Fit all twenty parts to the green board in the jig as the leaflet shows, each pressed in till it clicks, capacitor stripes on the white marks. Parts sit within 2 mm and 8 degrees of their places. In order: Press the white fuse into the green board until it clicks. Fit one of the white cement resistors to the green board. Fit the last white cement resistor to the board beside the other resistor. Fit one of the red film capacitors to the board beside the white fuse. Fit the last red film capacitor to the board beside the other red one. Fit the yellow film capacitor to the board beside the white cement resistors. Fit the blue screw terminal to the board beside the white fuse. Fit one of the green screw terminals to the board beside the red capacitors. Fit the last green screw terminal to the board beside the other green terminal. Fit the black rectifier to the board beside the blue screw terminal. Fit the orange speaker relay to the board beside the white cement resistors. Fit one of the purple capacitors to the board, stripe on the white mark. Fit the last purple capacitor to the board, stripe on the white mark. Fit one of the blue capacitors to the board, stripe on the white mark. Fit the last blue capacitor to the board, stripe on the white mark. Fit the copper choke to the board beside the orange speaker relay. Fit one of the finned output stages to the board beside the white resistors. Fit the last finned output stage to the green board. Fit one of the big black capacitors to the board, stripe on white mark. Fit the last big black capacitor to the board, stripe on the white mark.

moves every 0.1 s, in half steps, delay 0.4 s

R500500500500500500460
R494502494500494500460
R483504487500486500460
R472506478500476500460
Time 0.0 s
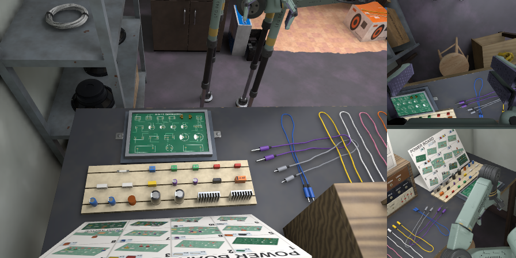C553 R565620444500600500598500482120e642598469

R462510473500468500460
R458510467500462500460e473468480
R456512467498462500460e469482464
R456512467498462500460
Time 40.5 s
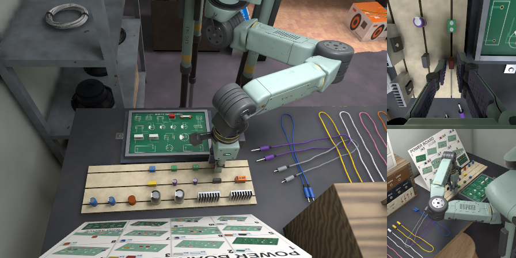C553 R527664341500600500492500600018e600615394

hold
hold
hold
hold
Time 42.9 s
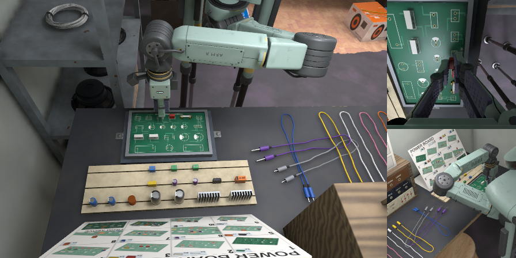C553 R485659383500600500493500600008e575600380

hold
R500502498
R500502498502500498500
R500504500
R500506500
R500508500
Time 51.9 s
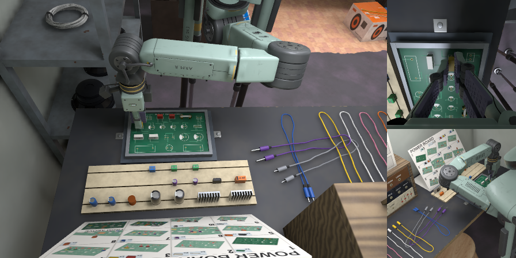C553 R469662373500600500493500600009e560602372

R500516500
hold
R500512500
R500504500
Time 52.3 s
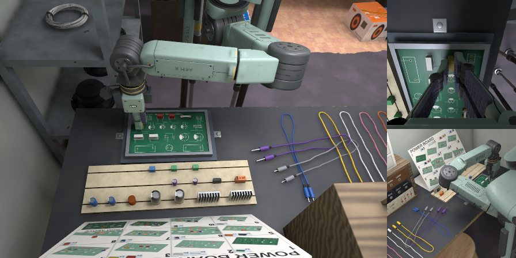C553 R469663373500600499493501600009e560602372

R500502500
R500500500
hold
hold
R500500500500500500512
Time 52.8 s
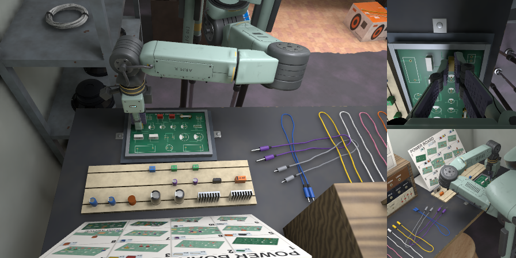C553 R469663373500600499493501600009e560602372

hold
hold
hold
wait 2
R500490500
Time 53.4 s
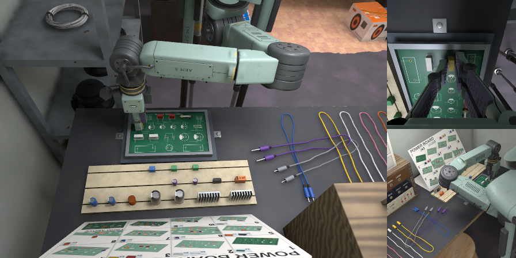C553 R469663373500600499493501600021e560602372

R500474500
R508468477
R522478438
R535492407
R540498393
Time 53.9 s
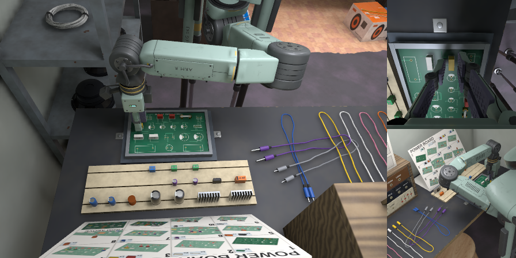C553 R469661373500600499493501600021e560601373

R539500397500498500500
R535500405
R530506418
R522514438
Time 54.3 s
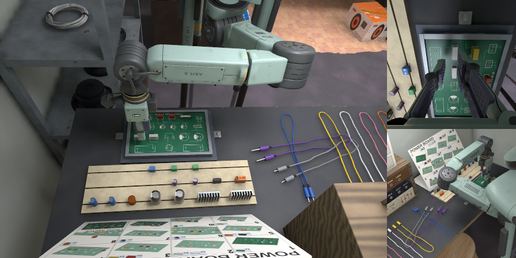C553 R476658356500600500493500600021e564603373

R511518463
R505516486
R502510498
hold
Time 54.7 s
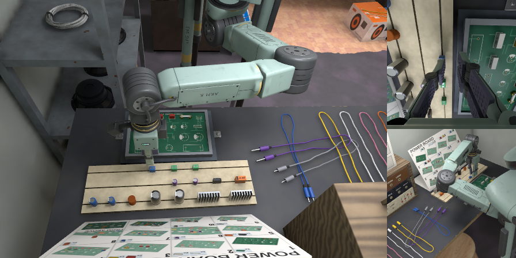C553 R482659339500600501492499600021e565606373

R500500500500500500500
hold
hold
R500510500
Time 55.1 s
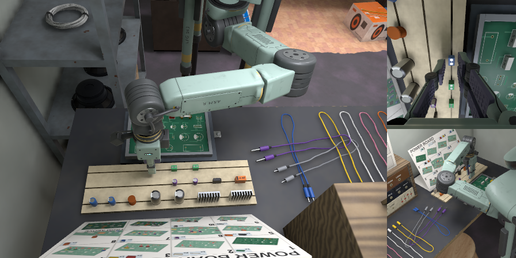C553 R482661337500600500492500600021e566607373

R500520500
R500518500
R500510500
hold
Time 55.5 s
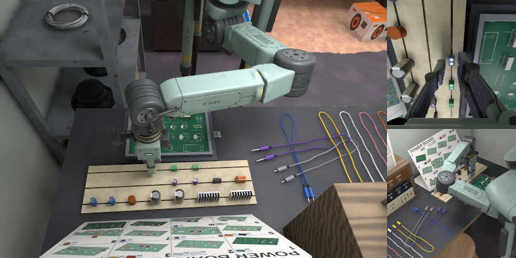C553 R482661337500600500492500600021e565607373

hold
hold
R500500500500500500479
hold
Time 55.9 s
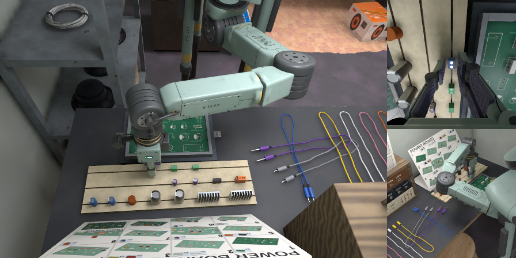C553 R482664337500600500492500600021e566609372

hold
hold
hold
hold
hold
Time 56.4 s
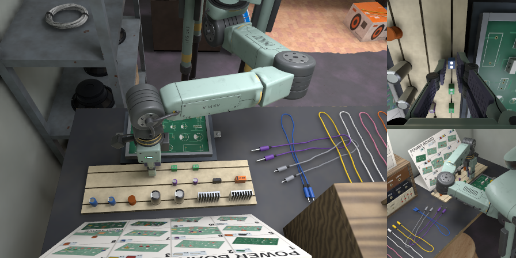C553 R482664337500600500492500600012e566609372

hold
hold
hold
R500490502
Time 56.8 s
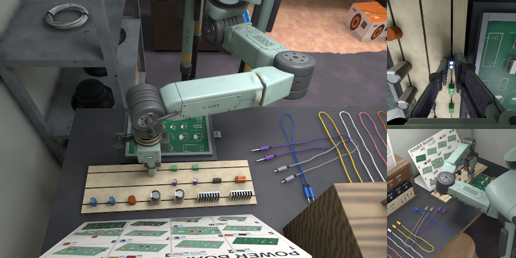C553 R482664337500600500492500600011e566609372

R500474502
R513464517
R533464546
R551472573
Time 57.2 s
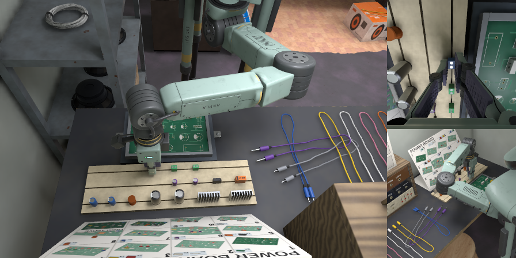C553 R482664337500600500492500600011e566609372

R558486586
R563496592
R563500590
R565500592504502500500
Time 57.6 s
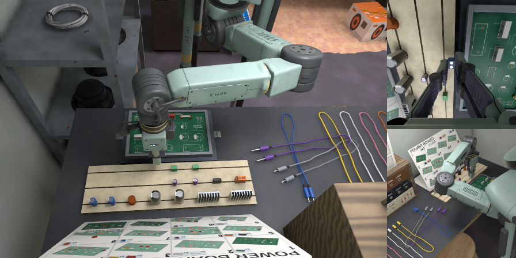C553 R488657346500600499492501600011e573605377

R563502592
R560502588
R556502582
R547506569502500498500e549516547
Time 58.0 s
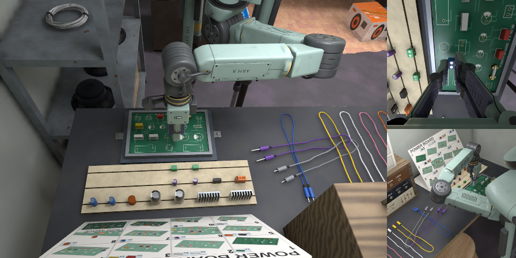C553 R501656365499600499493501600011e589604388

R534514550
R520518529
R509516511
R502510504
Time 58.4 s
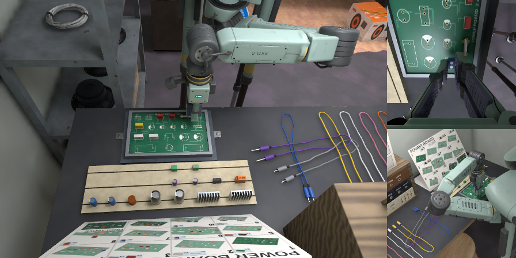C553 R513657381499600499493501600011e601606399

hold
hold
hold
R500502500
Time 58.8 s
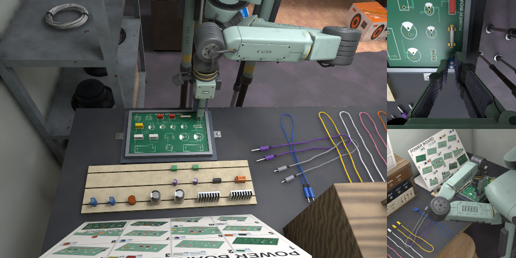C553 R515660385500600500493500600011e604608402

R500502500500500498500
R500504500
R500506500
R500510500
R500510500
R500512500
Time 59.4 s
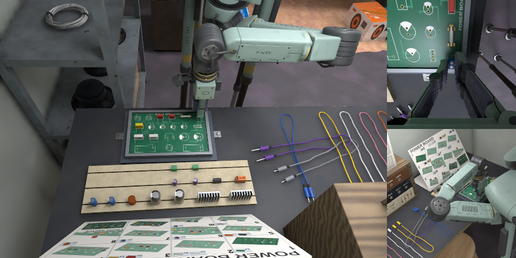C553 R515660385501600500493500600011e603607401

R500512500
R500512500
R500514500
R500516500
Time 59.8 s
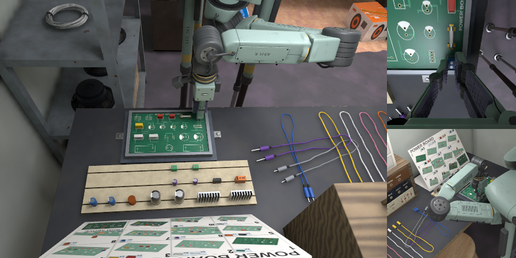C553 R515662385501600500493500600011e604608401

R500512500
R500506500
R500500500
hold
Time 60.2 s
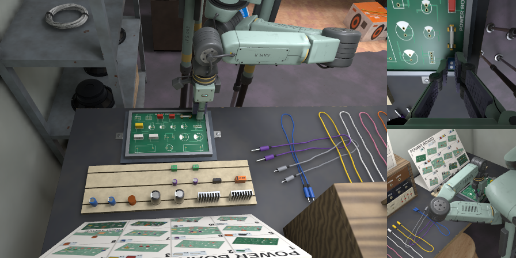C553 R515663385501600500493500600011e604609401

R500498500
hold
hold
R500500500500500500510
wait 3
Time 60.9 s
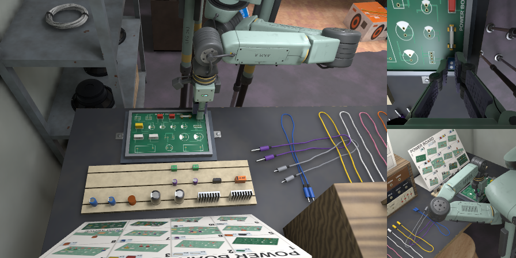C553 R515663385501600500493500600011e604608401

R500498500
R500486498
R499472490
R497474458
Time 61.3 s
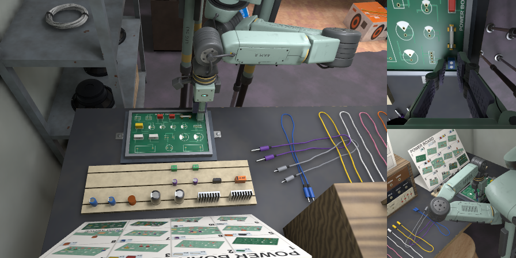C553 R515663385501600500493500600021e604608401

R495484424
R493494402
R493498396
R493500396
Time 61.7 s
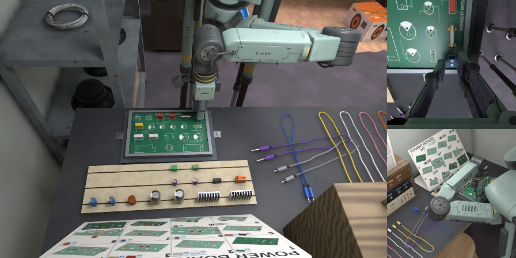C553 R515659383501600500493500600021e603607401

R492500394498498502500
R493502400
R494504412
R495510432
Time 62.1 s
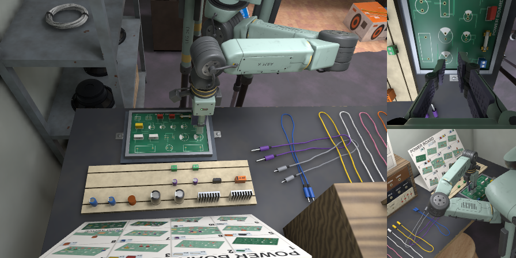C553 R514658364501600501493499600021e597608393

R497516456
R498516476
R499512492
R500508500
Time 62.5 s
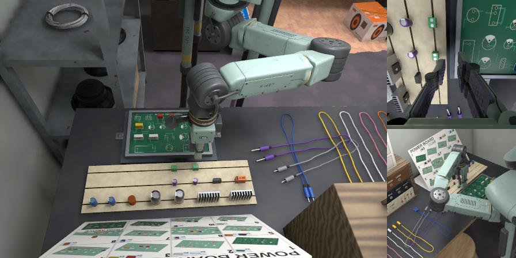C553 R512658344500600501492499600021e590610387

hold
hold
hold
hold
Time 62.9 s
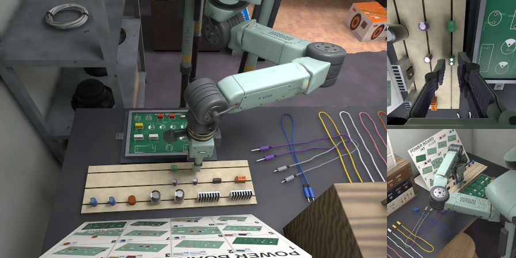C553 R512661340500600500492500600021e589611385

R500510500
R500518500
R500518500
R500510500
R500504500
hold
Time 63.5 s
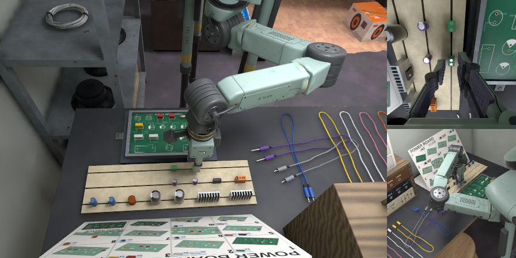C553 R512663340500600500492500600021e590612385

hold
hold
R500500500500500500479
hold
